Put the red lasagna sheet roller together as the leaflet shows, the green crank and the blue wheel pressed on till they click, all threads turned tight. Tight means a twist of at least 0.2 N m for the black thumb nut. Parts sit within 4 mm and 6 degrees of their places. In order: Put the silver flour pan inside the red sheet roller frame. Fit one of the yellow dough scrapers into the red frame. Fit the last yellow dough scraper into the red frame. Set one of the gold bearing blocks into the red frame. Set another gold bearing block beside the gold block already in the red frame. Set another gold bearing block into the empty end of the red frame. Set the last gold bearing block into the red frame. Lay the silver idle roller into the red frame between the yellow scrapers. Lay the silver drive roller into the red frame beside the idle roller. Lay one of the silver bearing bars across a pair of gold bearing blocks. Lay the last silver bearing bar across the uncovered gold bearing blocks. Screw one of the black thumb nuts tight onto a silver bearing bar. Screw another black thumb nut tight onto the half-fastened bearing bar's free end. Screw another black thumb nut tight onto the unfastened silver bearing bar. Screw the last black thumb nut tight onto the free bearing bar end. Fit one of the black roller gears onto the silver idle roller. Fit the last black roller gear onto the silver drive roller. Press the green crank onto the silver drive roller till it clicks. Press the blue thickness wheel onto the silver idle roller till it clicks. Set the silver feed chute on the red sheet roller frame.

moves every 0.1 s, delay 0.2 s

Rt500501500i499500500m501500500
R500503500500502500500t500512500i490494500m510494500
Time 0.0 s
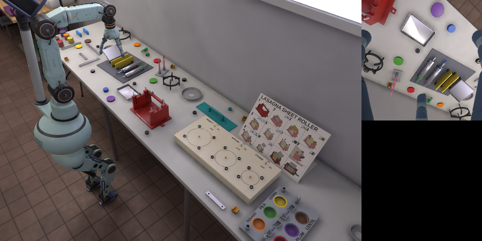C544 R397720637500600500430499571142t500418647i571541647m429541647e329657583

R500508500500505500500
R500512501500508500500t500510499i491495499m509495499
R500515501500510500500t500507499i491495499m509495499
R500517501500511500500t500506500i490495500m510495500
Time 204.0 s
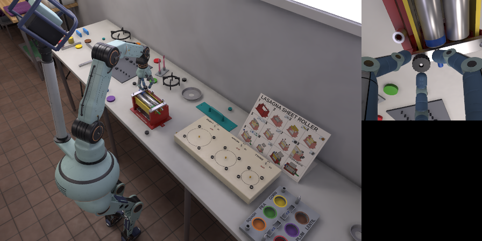C544 R441774618500600500400500502035t500475646i522513647m478512646e408675546

R500500500500490500500
hold
R500500500500500500500
R500500500
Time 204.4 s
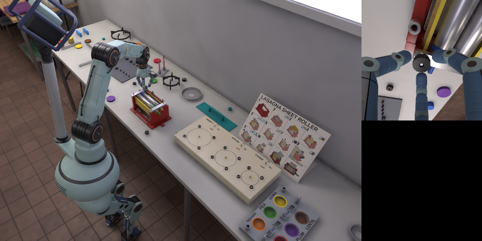C544 R441774618500600501411501454035t500475646i522513647m478512646e408675546

Rt500504500i496498500m504498500
hold
Rt500504500i496498500m504498500
Rt500504500i495498500m504498500
Rt500504500i496498500m504498500
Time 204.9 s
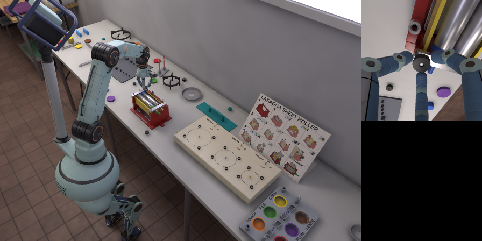C544 R441774618500600501411501454030t500478646i520511647m480511646e408675546

Rt500499500i499500500m504498500
Rt500502499i497498498m502499499
Rt500506497i491495496m507496496
Rt500509497i489493495m509495495
Ri490494495
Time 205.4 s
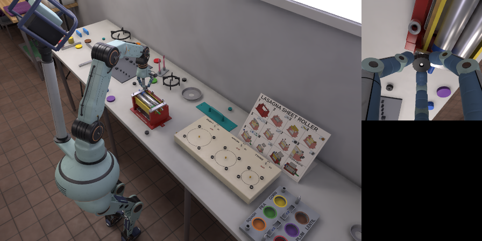C544 R441774618500600501411501454023t500480646i517510647m484509646e408675546

R500500500500504500500
R500500500500523500500
R500500500500543500500
R500500501500552500500
R500500501501553500500t500508496i489494494m509493495
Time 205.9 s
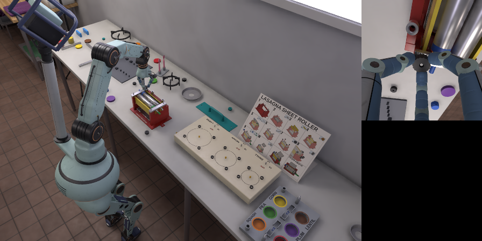C544 R441774618500600500405501468022t500481646i516509646m484510646e408675546

R500500500501554500500t500509496i487494494m510492495
R500500500500554501500t500510495i485493493m511492494
R500500501500555501500i486493493
R500500501500555500500
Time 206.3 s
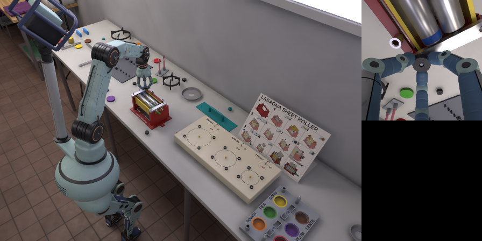C544 R441774618501600501411500546022t500481646i517509646m485509646e408675546

R500500501501554500500
R500500501501553500500
R501500500500555500500
R501500500500554501500
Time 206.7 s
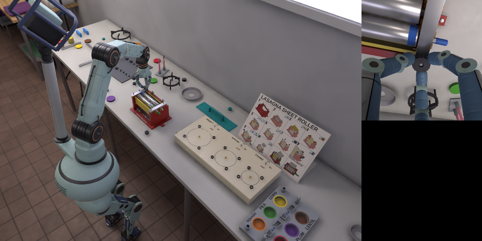C544 R441774618500600500473500596021t500480646i516508646m485509646e408675546

R501500500501554500500
R500500500501554500500
R500500500500555500500
R501500500500555500500
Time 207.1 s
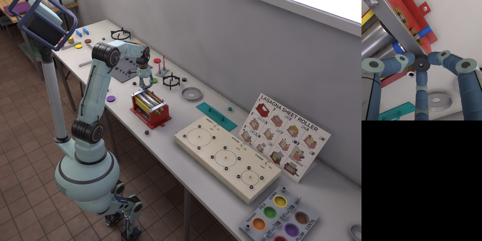C544 R441774618500600500552500585021t500480646i516508646m485509646e409675546

R500500500501554500500
R500500500501554500500i486495494m511492494
R500500500500555500500
R500500500500555500500
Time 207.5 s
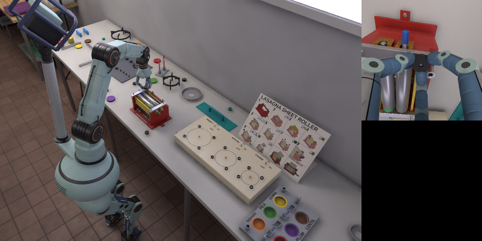C544 R441774618500600500598500520021t500480646i516508646m484509646e409675546

R500500500501554500500
R500500500501554500500
R500500500500554500500
R500500500500555500500
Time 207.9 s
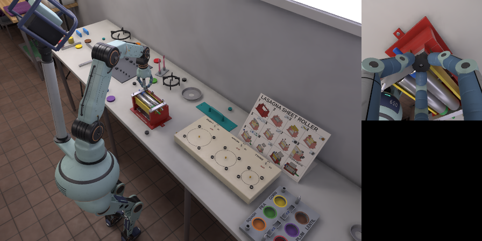C544 R441774618500600501581500441021t500480646i516509646m484508646e408675546

R500500500501555500500
R500500500501551500500i487493493
R500500500500532500500
hold
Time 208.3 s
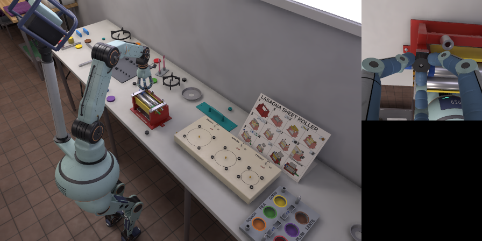C544 R441774618500600501512501401021t500481646i515509646m484509646e408675546

R500500500500502500500t500509497i490494495m510493495
Rt500507498i492495496m508494496
hold
Rt500506498i493497497m506496497
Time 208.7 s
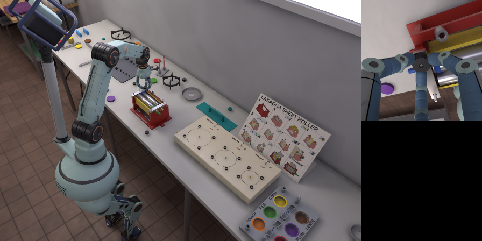C544 R441774618500600501484501401021t500481646i516509646m484509646e408675546

Rt500502499i497499499m502498499
Rt500499500i501500500m499500500
Rt500497500i503501500m497501500
Rt500495500i504502500m496502500
Rt500495500i505503500m495503500
Rt500497500
Rm498502500
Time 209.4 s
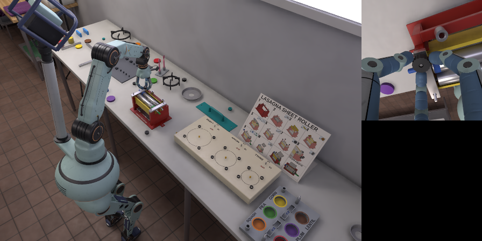C544 R441774618500600501484501401028t500477647i519510647m481510646e408675546

R500500500500496500500
R500500500500477500500
R500500501500457500500
R500500501500447500500
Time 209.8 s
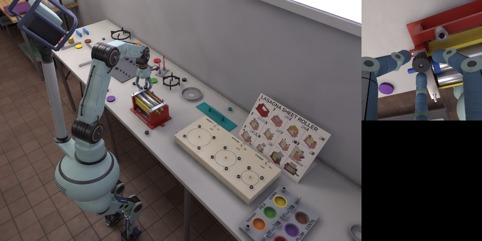C544 R441774618500600501486501401036t500474647i523513647m478513646e408675546

R500500500499446500500
R500500500499446500500
R500500500500446500500
R500500500500445500500
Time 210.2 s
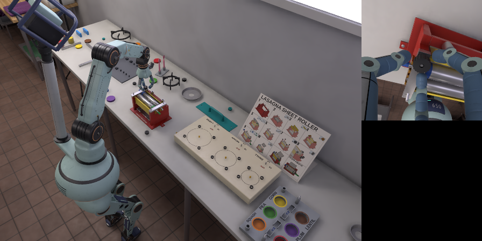C544 R441774618500600500555500417036t500474647i523513647m478513646e408675546

R500500500500445500500
R500500500500446500500
R500500500500446500500
R500500500500445500500
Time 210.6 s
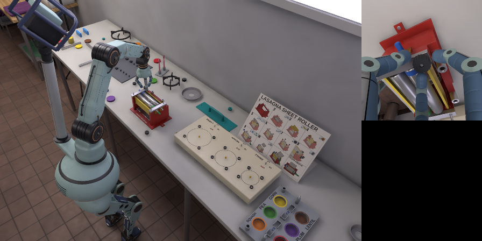C544 R441774618500600500599500484036t500474647i523513647m478513646e408675546

R500500500500445500500
R500500500499446499500
R500500500499446499500
R500500500500446500500
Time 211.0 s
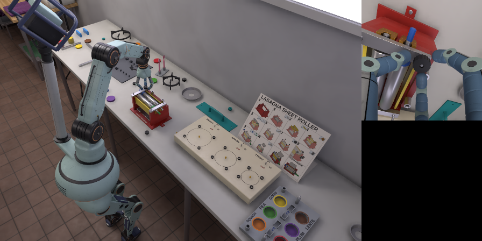C544 R441774618500600501579500562036t500474647i523513647m478513646e409675546

R501500500500445500500
R500500500500445500500
R500500500499445500500
R500500500499445500500
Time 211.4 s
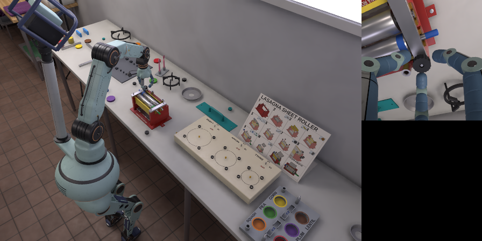C544 R441774618500600501509499600036t500474647i523513647m478513646e408675546

R500500500500446500500
R500500500500446500500
R500500500500445499500
R500500501500446499500
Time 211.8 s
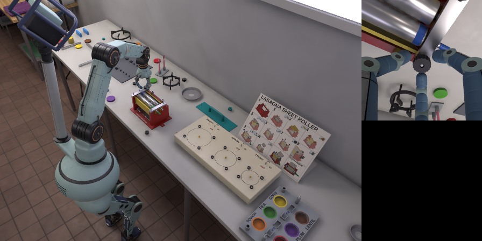C544 R441774618500600500433500574036t500474647i523513647m478513646e409675546

R500500500500446500500
R500500500499445500500
R500500500500450500500
R500500500500468500500
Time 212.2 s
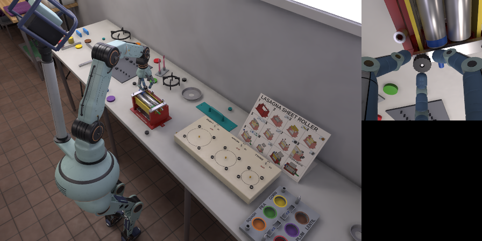C544 R441774618500600501400500500036t500474647i523513647m478513646e408675546

hold
hold
hold
Rt500505500i495498500m504498500
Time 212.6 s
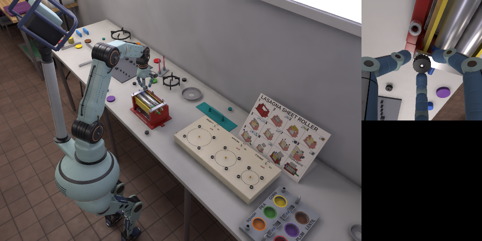C544 R441774618500600500411500453036t500474647i523513647m478513646e409675546

hold
Rt500505500i495498500m504498500
Rt500505500i495497500m504498500
Rt500505500i495497500m504498500
Rt500501500i498499499m501500500
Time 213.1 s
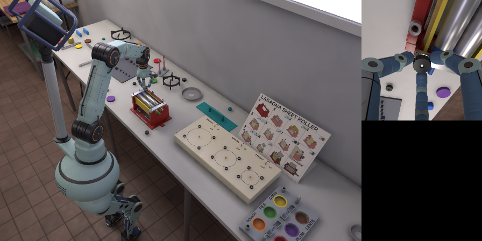C544 R441774618500600500411500454027t500479647i518511647m481511646e409675546

Rt500504497i494496496m506497497
Rt500508495i489493493m511494494
Rt500511495i486492493m514492493
Ri486492493
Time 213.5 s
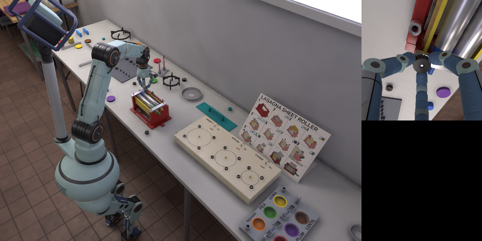C544 R441774618500600500411500454023t500481646i517510647m482510646e409675546

R499499500500512500500
R498499501500534500500
R498500501500549500500i486493493m512493494
R499500501501554500500
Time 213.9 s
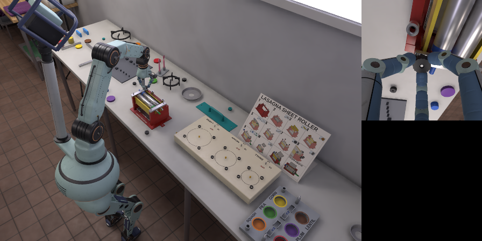C544 R441774618500600500406500467022t500481646i517509646m484510646e409675546

R499499501501554500500
R500499501500554500500i484495493m509492494
R500500501500555501500
R500500501501554501500
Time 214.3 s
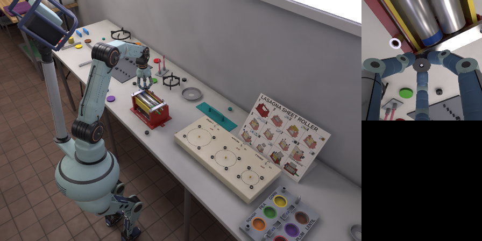C544 R441774618500600501411500545022t500481646i517508646m485510646e408675546

R500500501501555500500
R500500501500554500500
R500500501500554500500
R501500501500554500500
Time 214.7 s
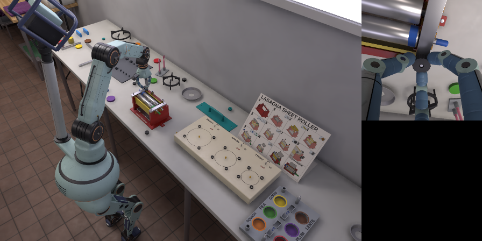C544 R441774618500600500473500596022t500481646i516508646m484509646e408675546

R501499501501555500500i486495493m511492494
R501500501501555500500
R501500501501555500500
R501500501501554500500
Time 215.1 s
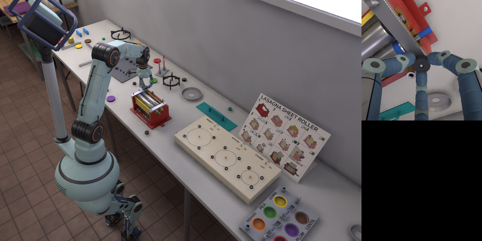C544 R441774618500600500552500586022t500481646i516509646m483509646e408675546

R501500500501554500500
R501500500500554500500
R501500500500555500500
R501500500501554500500
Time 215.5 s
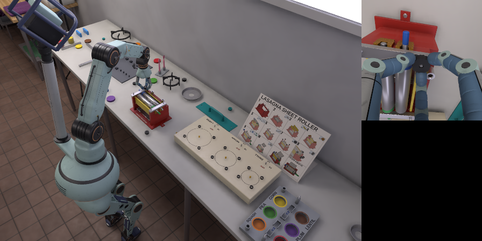C544 R441774618500600500598500520022t500481646i516509646m483509646e409675546

R501500499501555500500
R500500499500554500500
R500500500500554500500
R500500499500554500500
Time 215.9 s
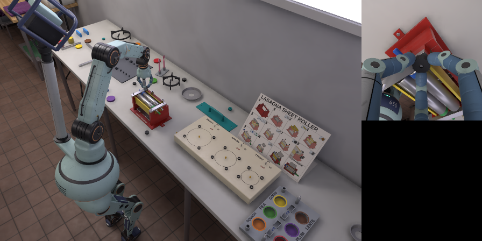C544 R441774618500600501581500442022t500481646i516509646m483509646e409675546

R500500499501554500500
R500500499500555500500
R499500499500542500500
R499500500500520500500
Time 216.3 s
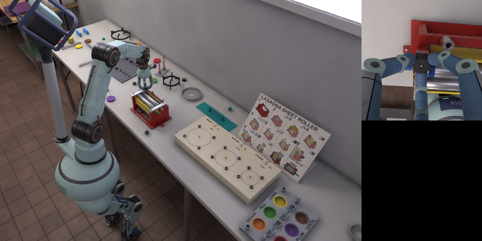C544 R441774618500600501513501401022t500481646i516509646m483509646e409675546

Rt500509495i489496495m509494495
Rt500508497i491497497m507495497
hold
Rt500504498i495498498m504497498
Rt500500499i499500500m500499500
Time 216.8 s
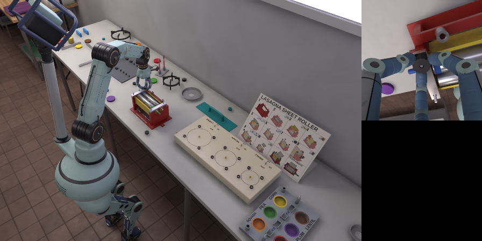C544 R441774618500600501485501401022t500481646i516510647m483509646e408675546

Rt500498500i501501500m498501500
Rt500496500i503502499m496502500
R500500500t500496500i503502499m496502500
Rm498501500
Rt500498500i503502500m499501500
Rm499501500
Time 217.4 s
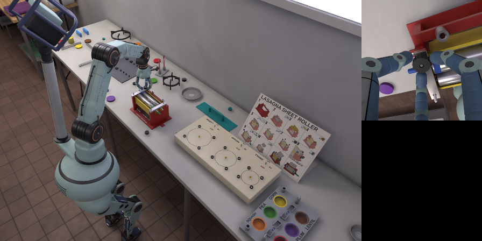C544 R441774618500600501485501401031t500476646i520511646m479511646e408675546

R500500500500488500500t500499500
R500500501500466500500
R500500501500451500500
R500500500500447500500
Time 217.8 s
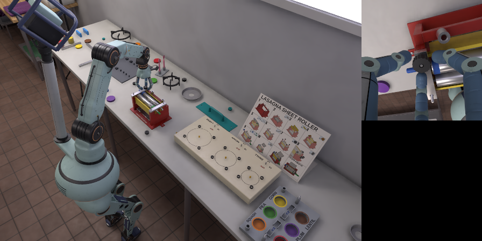C544 R441774618500600501499501400035t500475646i522513646m478512646e408675546

R500500500500445500500m499501500
R500500500500446499500
R500500500500446499500
R500500500499446500500
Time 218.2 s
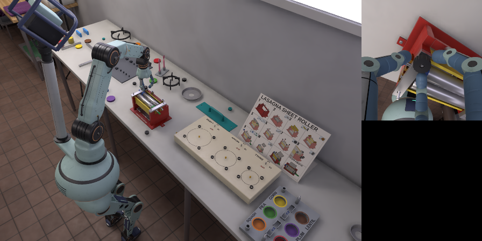C544 R441774618500600501572501430035t500474646i522513646m478513646e409675546

R500500500499446500500
R500500500500446500500
R500500500500445500500
R500500500500446500500
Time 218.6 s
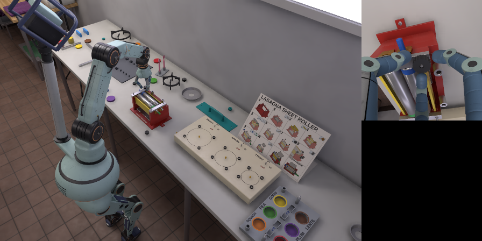C544 R441774618500600500600500505036t500474646i522513646m477513646e408675546

R500500500499447500500
R500500500499446500500
R500500500500446500500
R500500500500446500500
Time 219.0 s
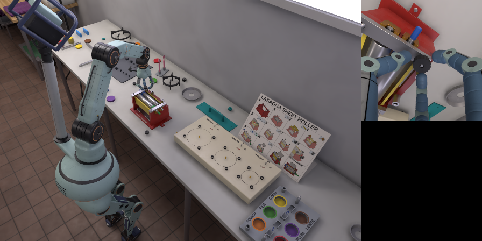C544 R441774618500600500565500576036t500474646i522513646m477513646e409675546

R500500500500446500500
R500500500500446500500
R500500500500446499500
R500500500500446499500
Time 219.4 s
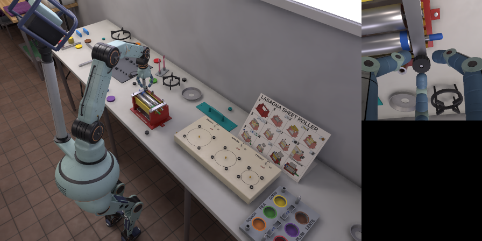C544 R441774618500600500489500599036t500474646i522513646m477513646e409675546

R500500500499447500500
R500500500499447500500
R500500500500445500500
R500500500500445500500
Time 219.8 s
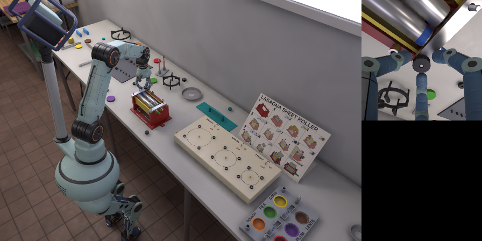C544 R441774618500600500420500560036t500474646i522513646m477513646e409675546

R500500500500446500500
R500500500500447499500
R500500500500458499500
R500500500500480500500
